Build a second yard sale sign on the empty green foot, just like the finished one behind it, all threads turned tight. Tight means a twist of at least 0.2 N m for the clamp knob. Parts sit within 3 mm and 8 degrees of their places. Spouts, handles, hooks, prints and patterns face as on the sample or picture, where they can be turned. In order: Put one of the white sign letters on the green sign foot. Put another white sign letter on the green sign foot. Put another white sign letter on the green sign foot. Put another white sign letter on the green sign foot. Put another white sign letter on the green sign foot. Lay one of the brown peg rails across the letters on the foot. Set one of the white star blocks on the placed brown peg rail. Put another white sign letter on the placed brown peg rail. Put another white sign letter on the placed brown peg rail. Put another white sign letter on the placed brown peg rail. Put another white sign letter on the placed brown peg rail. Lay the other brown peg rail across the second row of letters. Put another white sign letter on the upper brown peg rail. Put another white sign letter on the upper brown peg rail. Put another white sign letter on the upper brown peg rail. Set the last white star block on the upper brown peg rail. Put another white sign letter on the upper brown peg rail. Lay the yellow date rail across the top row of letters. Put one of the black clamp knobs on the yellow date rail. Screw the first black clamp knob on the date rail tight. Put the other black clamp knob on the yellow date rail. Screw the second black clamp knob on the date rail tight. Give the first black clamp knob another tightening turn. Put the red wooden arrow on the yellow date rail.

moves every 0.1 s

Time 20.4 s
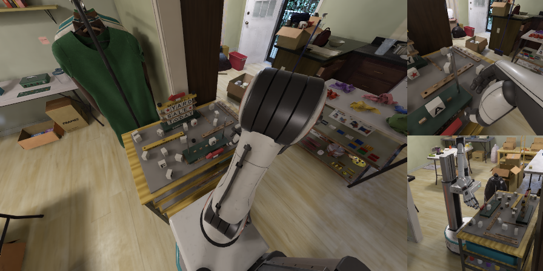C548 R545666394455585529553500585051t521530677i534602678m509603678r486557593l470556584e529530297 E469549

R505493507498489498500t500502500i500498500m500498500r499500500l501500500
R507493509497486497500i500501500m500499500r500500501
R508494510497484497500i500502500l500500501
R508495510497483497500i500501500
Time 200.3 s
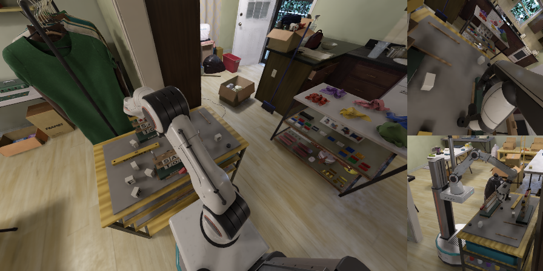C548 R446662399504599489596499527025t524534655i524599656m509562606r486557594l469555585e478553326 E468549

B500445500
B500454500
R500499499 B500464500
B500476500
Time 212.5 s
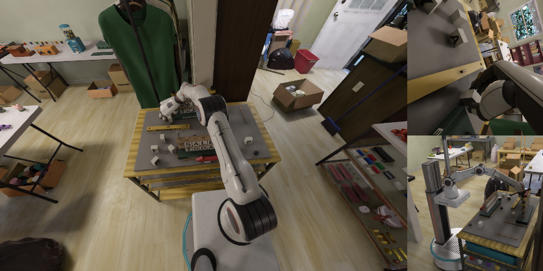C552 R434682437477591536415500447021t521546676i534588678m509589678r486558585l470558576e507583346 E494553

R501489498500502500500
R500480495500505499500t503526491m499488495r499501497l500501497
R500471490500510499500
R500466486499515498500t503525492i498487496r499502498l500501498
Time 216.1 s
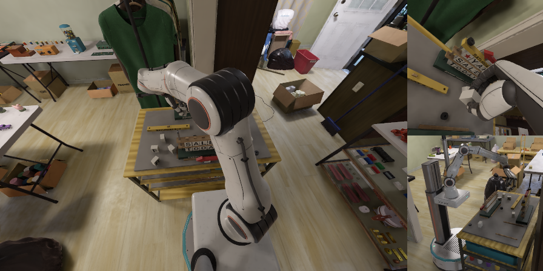C552 R470634405533594489523503597021t521546676i534588678m509589678r486561579l469559572e508538303 E494553

R516498494499519498500
R516499494499518498500
R511499496500512499500
R505500498499505499500
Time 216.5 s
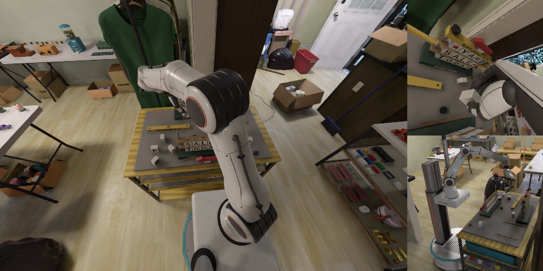C552 R474634403531594482543503590021t521546676i534588678m509589678r486561579l469559572e506540306 E494553

hold
hold
hold
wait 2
R502498499
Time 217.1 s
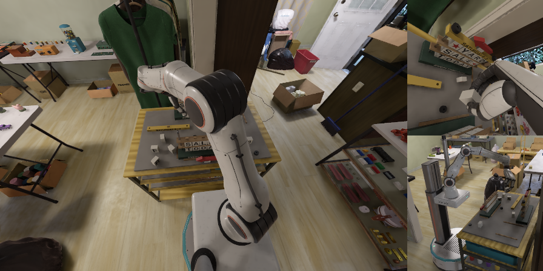C552 R474634403531593481543504590021t521546676i534588678m509589678r486561579l469559572e506541306 E494553

hold
hold
hold
R507499496501508500500
R512498494501516499500
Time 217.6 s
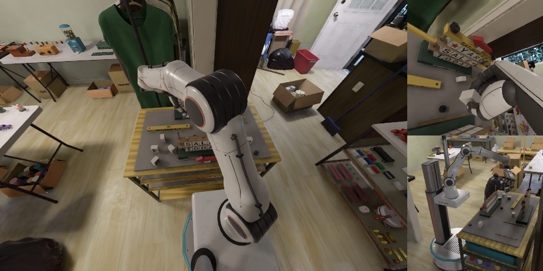C552 R476634403531593480547503588021t521546676i534588678m509589678r486561579l469559572e506541307 E494553

R515498494500519499500
R515499494500519499500
R515499493500519499500
R514498493499518499500t504524492i498486495
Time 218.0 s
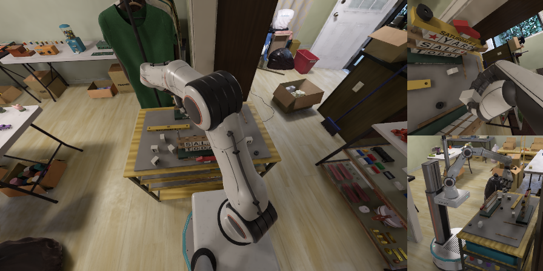C552 R481634400524593473571502571021t521546676i534588678m509589678r486561579l469559572e505543310 E494553

R514498493499518499500
R515499493500519499500
R515499492500518499500t504525491
R514499492499518499500
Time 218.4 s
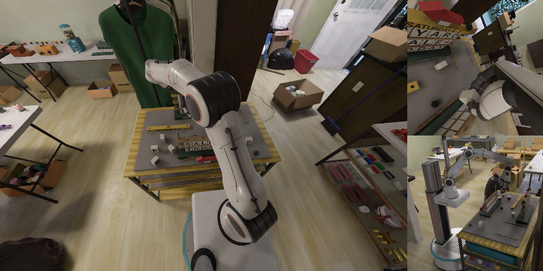C552 R487634396516593468587501548021t521546676i534588678m509589677r486561579l469559572e505546314 E494553

R514498492499519499500t504526491i497486495m499488495
R514499492499519499500
R514500492499518499500
R514499492499518500500
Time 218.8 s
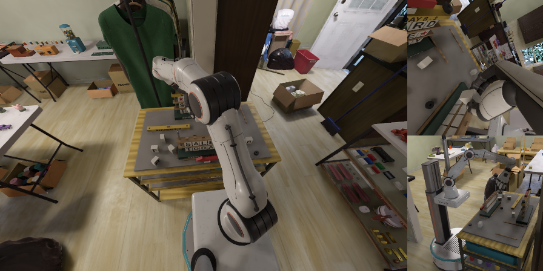C552 R491633393507593464598501522021t522546676i534588678m509589677r486561579l469559572e507548318 E494553

R514499491499518500500
R515499491499519499500
R514500491499518499500
R514499491499518500500
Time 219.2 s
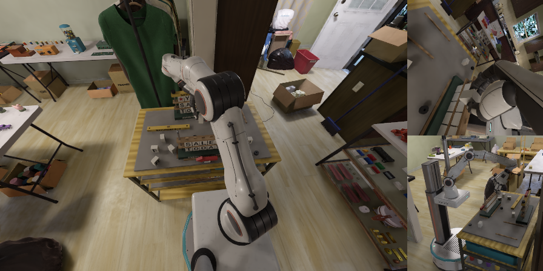C552 R496633390498593463600501497021t522546676i534588678m509589677r486561579l469559572e510549321 E494553

R514499490499519500500
R515500490499519499500
R514500491498518499500
R513500491498518500500
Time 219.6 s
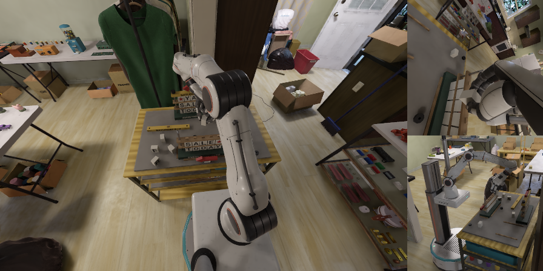C552 R502633386487593464594500465021t522546676i534588678m509589677r486561579l469559572e514548323 E494553

R514500491499518500500
R515500490499518500500
R514499490499518500500
R514500490499518500500
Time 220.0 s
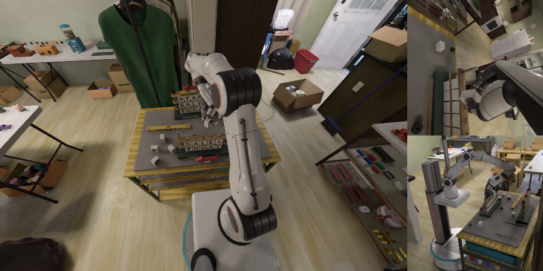C552 R507634382477592469580500440021t522546676i534588678m509589677r486561579l469559572e520547323 E494553

R514500491499518500500
R514500491499518500500
R514500491499519500500
R514500490499519500500
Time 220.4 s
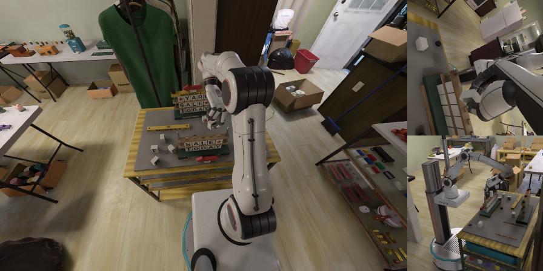C552 R512634379469592475560499420021t522546676i534588678m509589677r486561579l469559572e526545322 E494553

R514501490499518500500
R513501491499518500500
R514502491499518500500
R514502491499518500500
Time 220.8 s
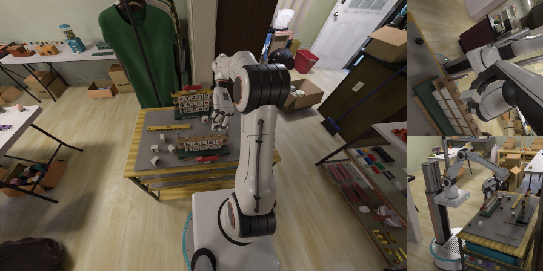C552 R516635376464592483539498408021t522546676i534588678m509589677r486561579l469559572e532542319 E494553

R513503491499517501500
R512505492499516501500
R510507494499513500500
R507507495499508500500
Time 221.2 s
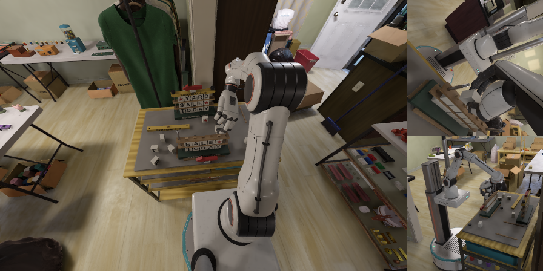C552 R521637374460591491514497401021t522546676i534588678m509589677r486561579l469559572e537540316 E494553

R503504497500504500500
hold
hold
hold
hold
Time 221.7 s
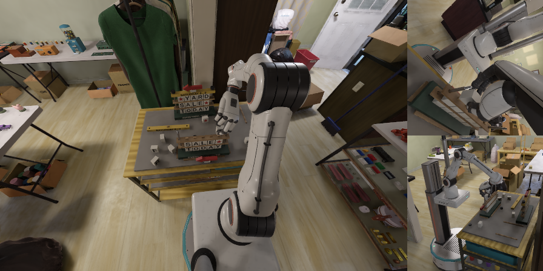C552 R523639373460591493509496400021t522546676i534588678m509589677r486561579l469559572e537540316 E494553

Rt503526492i498485495
R500500499
hold
hold
R500499498
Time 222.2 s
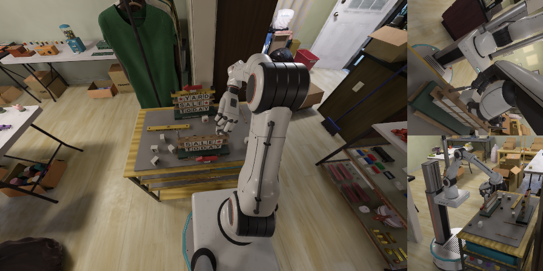C552 R523639373460591493509496400021t521546677i534588678m509589677r486561579l469559572e537540316 E494553

hold
R500500498501500500500
R499501496503501500500
R498505495503501500500
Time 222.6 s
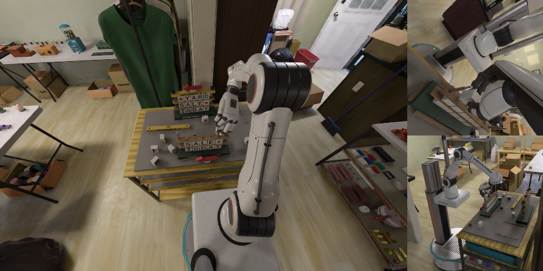C552 R522640373460591494508497400021t521546677i534588678m509589677r486561579l469559572e537539314 E494553

R499510497
R500512499
R501510499
R501507499
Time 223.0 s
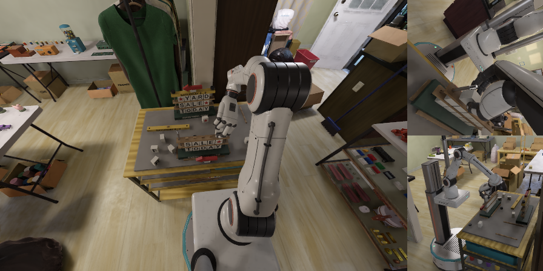C552 R522645372460591496508499400021t521546677i534588678m509589677r486561579l469559572e537540315 E494553

R501507499
R500506499
hold
hold
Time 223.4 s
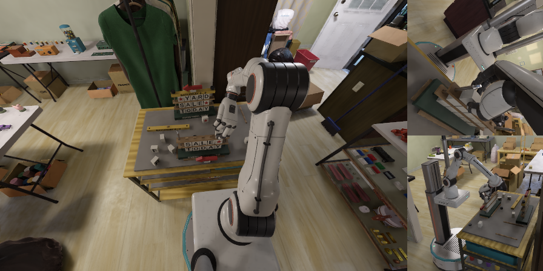C552 R522647372460591496508499400021t521546677i534588678m509589677r486561579l469559572e537540316 E494553

hold
Rt502513497i499493498m500494498
R500499499t500499500i500499500m500499500
Ri500501500m500501500
R500498499t500499500i500502500m500502500
Rt500499500i500503500m500503500
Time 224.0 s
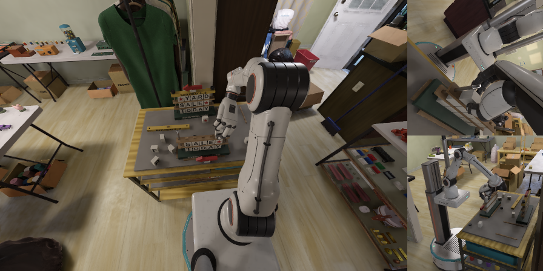C552 R522646372460591496508499400025t521543677i534589678m509590678r486561579l469559572e537540316 E494553

Rt500498500i500503500m500503500
Rt500493500i500506500m500506500r500498505l501498505
Rt500494500i500504500m500504500l500498505
Rm500502500r500497510l501497508
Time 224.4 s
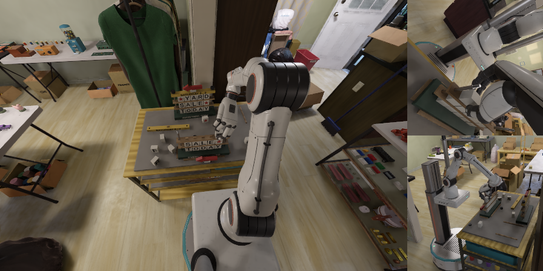C552 R522646372460591496508499400037t521537677i534595678m509596678r486559584l469557576e537540316 E494553

R501498499i500501500l501498506
R500490499t501494500i500506500m500506500r500500505l500500504
R499479499501499500500t501489500i499512500m500511500r500500503l500500502
R493466499501495499500t500487500i499513500m500513500r500500503l501500503
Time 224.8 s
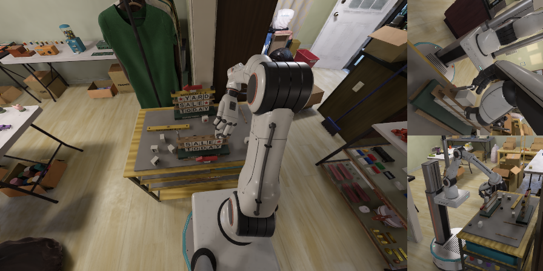C552 R521640372460592496509500400052t522530677i534603678m509604678r486558591l469556582e537539314 E494553

R486459500500491498500l501500502
R478467501500487497500i500504500r500499502l501500502
R472481503500483497500
R470494504500481496500
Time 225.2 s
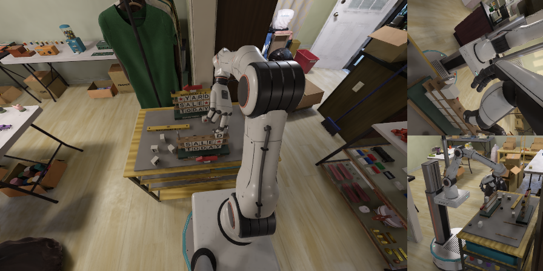C552 R512628373466593489530500405065t521523677i533610678m509610678r486557593l470556584e532538312 E494553

R470501506501481496500
R470505507501482497500
R470507508501482497500
R471508509502482497500
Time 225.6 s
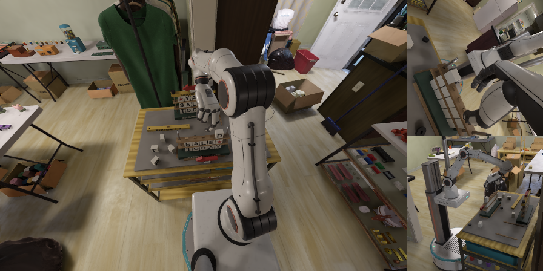C552 R499631376475595482556499417065t521523677i533610678m509610678r486557593l470556584e522542317 E494553

R470509510503482498500
R469510510503482498500
R469510510504482498500
R469510510504482498500
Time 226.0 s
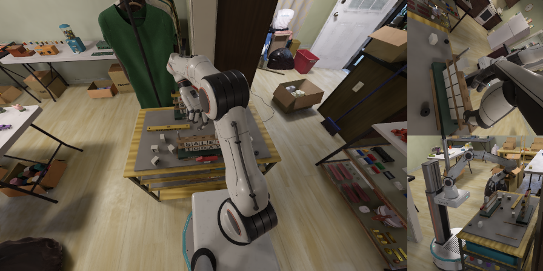C552 R486635381485597480577499436065t521523677i533610678m509610678r486557593l470556584e512548321 E494553

R468510510504482498500
R466511509504482498500
R465511508505482499500
R464511507505482499500
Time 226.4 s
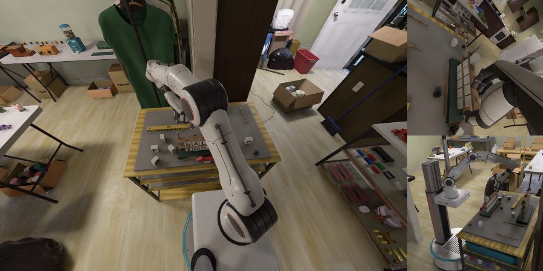C552 R471641385494598482591498459065t521523677i533610678m509610678r486557593l470556584e501554322 E494553

R465511507505482499500
R463512506505482500500
R462513505506482500500
R462514504506482501500
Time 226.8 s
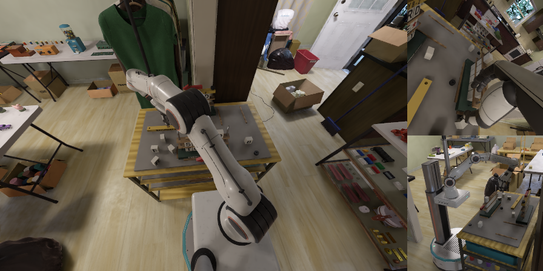C552 R455647388500599488599498486065t521523677i533610678m509610678r486557593l470556584e490561321 E494553

R462516504506482501500
R463518503506482501500
R462522502506482502500
R465526502506483503500
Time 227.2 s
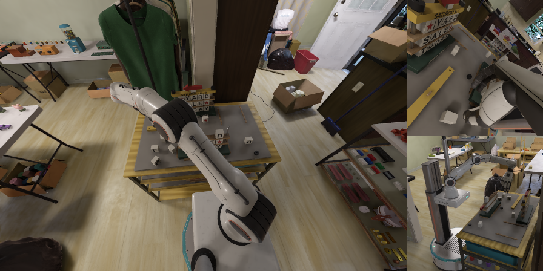C552 R438656390502600495599499513065t521523677i533610678m509610678r486557593l470556584e481567318 E494553

R468529501506485503500
R479525500504490502500
R489520500502495502500
R497511500501498502500
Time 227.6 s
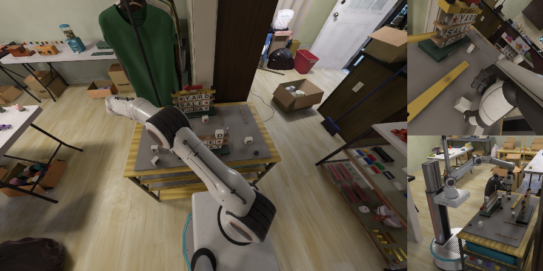C552 R430666391502600499597499526065t521523677i533610678m509610678r486557593l470556584e476572317 E494553

hold
hold
hold
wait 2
R501499500
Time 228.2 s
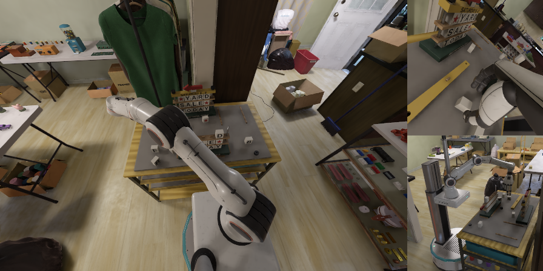C552 R430667391500600500597500526065t521523677i533610678m509610678r486557593l470556584e476571316 E494553

R502499500
hold
hold
hold
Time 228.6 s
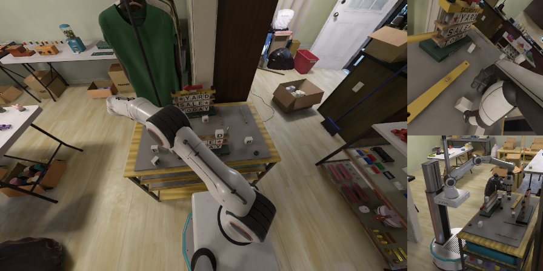C552 R430667391500600500597500526065t521523677i533610678m509610678r486557593l470556584e476571316 E494553

R501506498501501501500t500508500i500495500m500494500
R501514497t500513500i500489500m500489500
R502523496t500514500i500488500m500488500
R502527497500501500500t500512500i500488500m500488500
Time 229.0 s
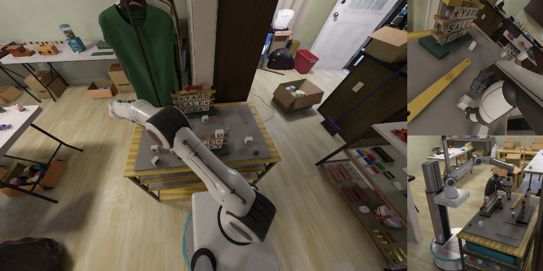C552 R430671391500600501597500525049t521532677i533602678m509602678r486557593l470556584e475572317 E494553

R502526498t500511500i500488500m500488500
R501517499t500510500i500488500m500488500
R501508499t501506498i500497499m500497499r500500499
R501501499t502515495i499494498m500494497r500501496l500500497
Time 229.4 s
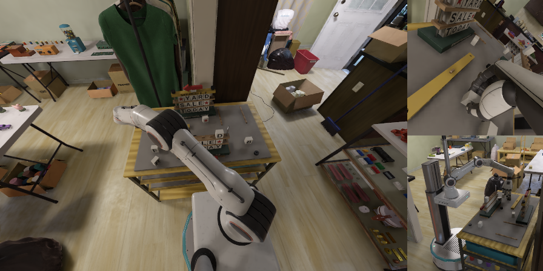C552 R430681390500600500597500524024t521543677i534589678m509589678r486557593l470556584e473576318 E494553

Rt503525491i498490496m499490495r500500496l501500496
Rt502525492i498487496m499488495r500500496l501501496
R501497499m499487495r500500496l501501496
R502489499500501501500i498486496r500500496
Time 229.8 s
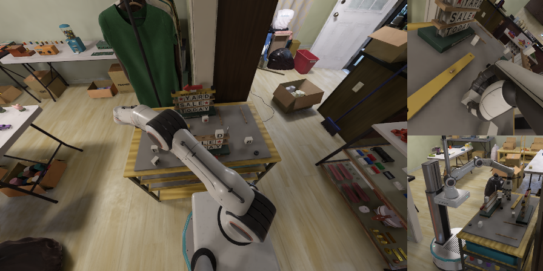C552 R430681390500600500597500525021t521547676i533589678m509589677r486557588l470557580e474576318 E494553

R503478500500502500500r500501496l500501497
R509464500500504500500r500501496l500501497
R514455499500508499500
R521450499500512499500r499501496l500501497
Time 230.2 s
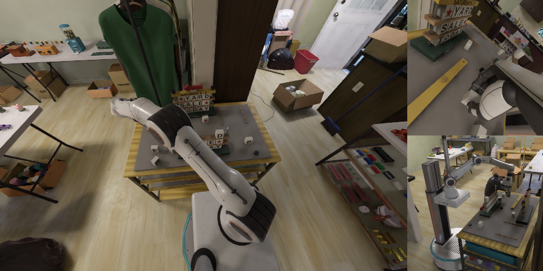C552 R433667390500600501598500518021t521546676i533589678m509588677r486558584l470558576e477570317 E494553

R525453498499515498500
R529457497498517498500
R530462495498519498500r500502498l500501498
R530467494499519498500
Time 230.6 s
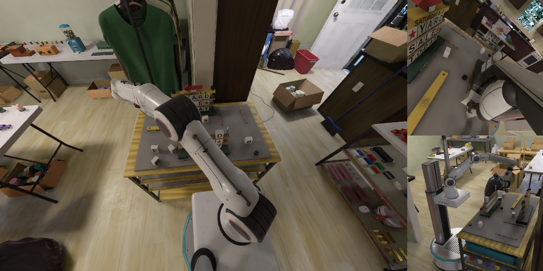C552 R445648389501600499600499493021t521546676i533589678m509588677r486559581l469559573e484562318 E494553

R529473493499519498500
R530477492498519498500
R529481491498519499500
R528485489499519499500
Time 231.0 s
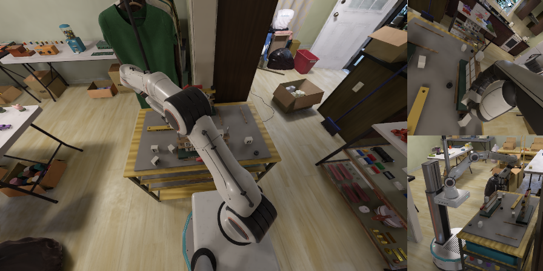C552 R455639386501600498595498468021t521546676i533589678m509588677r486560580l469559572e491557318 E494553

R527488489499519499500
R527490489498519499500
R528492488499520499500
R527495488499519499500
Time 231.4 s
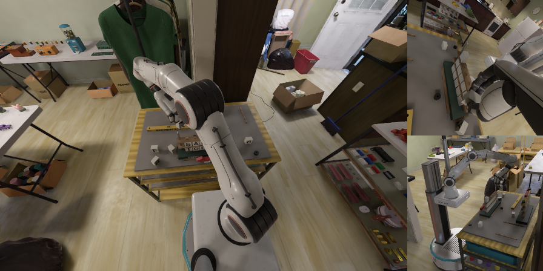C552 R468633381500600497580498440021t521546676i533589678m509588677r486560580l469559572e499552318 E494553

R527496488499519499500
R526497488500519499500
R527498487500519499500
R527499488500519499500
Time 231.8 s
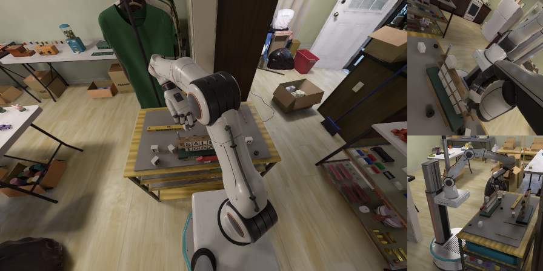C552 R479632376500600497559498419021t521546676i533589678m509588677r486560580l469559572e507546316 E494553

R527500489500519499500
R528501490500519500500
R528502491500519500500
R527504491500518499500
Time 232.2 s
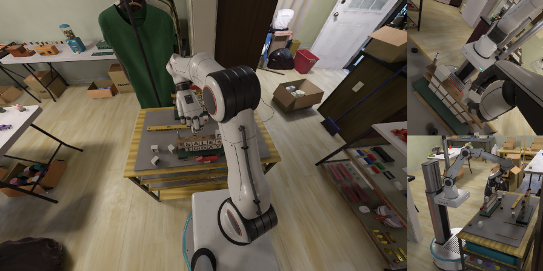C552 R490633373500600498533498406021t521546676i533589678m509588677r486560580l469559572e515542314 E494553

R525506492500516499500
R520509495500512499500
R514510497500508500500
R507507498
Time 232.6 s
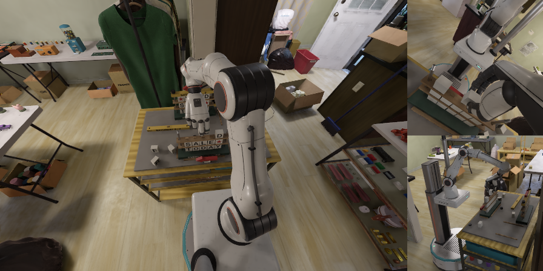C552 R499638371501600498515498401021t521546676i533589678m509588677r486560580l469559572e520540313 E494553

R503501499500501500500
hold
Rt501523492r499501499
hold
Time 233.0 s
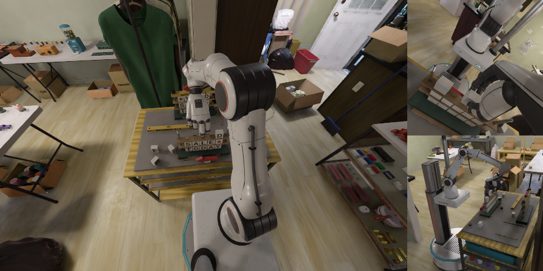C552 R499638371501600498514498401021t521546676i533589678m509588677r486561579l469559572e520540313 E494553

hold
R500500498
hold
hold
hold
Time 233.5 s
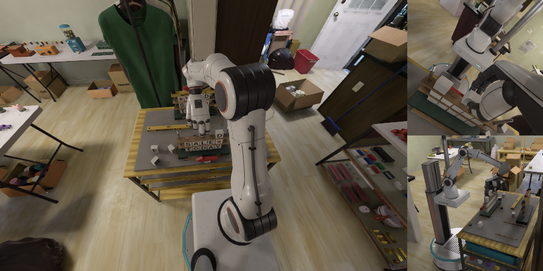C552 R499638370501600498514498401021t521546676i533589678m509588677r485561579l469560572e520540313 E494553

R502500498500502500500
R502503497500504501500
R502509497
R501512498
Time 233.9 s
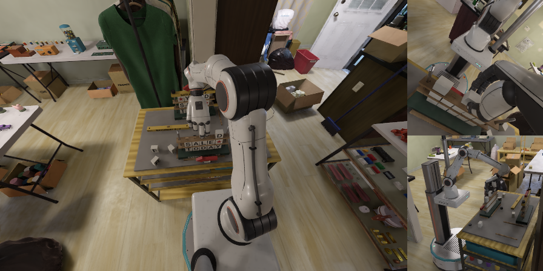C552 R499641370500600497511497401021t521546676i533589678m509588677r485561579l469560572e521540313 E494553

R500511499
R500508499
R501507499
R501507499
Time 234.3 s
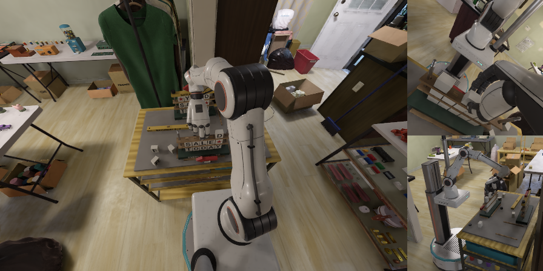C552 R499645370500600497511497401021t521546676i533589678m509588677r485561579l469560572e520541315 E494553

hold
R501500499
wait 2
R501500499t501512497i499494498m500494498
Rt501500500i500499500m500499500
R501499499t500499500i500501500m500501500
Rt500499500i500502500m500502500
R501499499t500499500i500502500m500502500
Rt500498500i500503500m500503500
